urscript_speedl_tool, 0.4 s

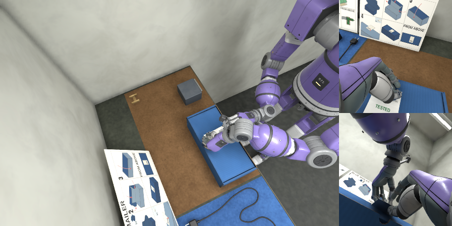R 191 868 334, -84 41 -35, -41 -91 -10, 17, tips 16 30 124, 21 62 125, 4 62 125, -12 63 122. L 88 873 309, -25 77 59, 57 -37 73, 5, tips 15 -37 124, 21 -57 125, 4 -58 125, -12 -57 122. Base. Camera 1020, -9 89 45, 99 10 0

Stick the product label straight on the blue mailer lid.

speedl(in_tool([0.000, 0.000, -0.001, 0.00, 0.00, 0.00]), a=5) # right
rq_move(215) # right
set_thumb([-0.003, 0.001, -0.001]) # right
set_index([0.000, 0.000, 0.000]) # right
set_middle([0.000, 0.000, 0.000]) # right
set_ring([0.000, 0.000, 0.000]) # right
speedl(in_tool([0.000, 0.000, 0.000, 0.00, 0.00, 0.00]), a=5) # left
rq_move(241) # left
set_thumb([0.000, 0.000, 0.000]) # left
set_index([0.000, 0.000, 0.000]) # left
set_middle([0.000, 0.000, 0.000]) # left
set_ring([0.000, -0.002, -0.001]) # left
set_base([0.000, 0.000, 0.000])
